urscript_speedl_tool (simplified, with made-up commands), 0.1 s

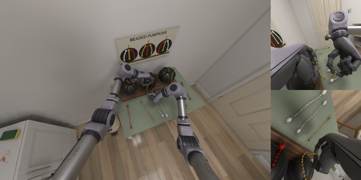R 101 637 330, -74 38 56, -13 73 -68, 1, tips 15 34 108, 22 56 109, 5 45 63, -12 44 55, -28 41 50. L 99 582 383, 35 90 -25, -88 22 -43, 1, tips 16 -35 108, 22 -57 108, 5 -46 62, -12 -43 56, -28 -40 51. Base. Head 0 60. Camera 1592, 0 87 50, 100 0 0

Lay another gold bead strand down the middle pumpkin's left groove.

right: speedl(in_tool([0.000, 0.000, 0.000, 0.00, 0.00, 0.00]), a=5)
right: rq_move(255)
right: set_thumb([0.000, 0.000, 0.000])
right: set_index([0.000, 0.000, 0.000])
right: set_middle([0.000, 0.000, 0.000])
right: set_ring([0.000, 0.000, 0.000])
right: set_little([0.000, 0.000, 0.000])
left: speedl(in_tool([0.000, 0.000, 0.000, 0.00, 0.00, 0.00]), a=5)
left: rq_move(255)
left: set_thumb([0.000, 0.000, 0.000])
left: set_index([0.000, 0.000, 0.000])
left: set_middle([0.000, 0.000, 0.000])
left: set_ring([0.000, 0.000, 0.000])
left: set_little([0.000, 0.000, 0.000])
set_base([0.065, 0.147, -0.25])
set_head([0.00, 0.00])
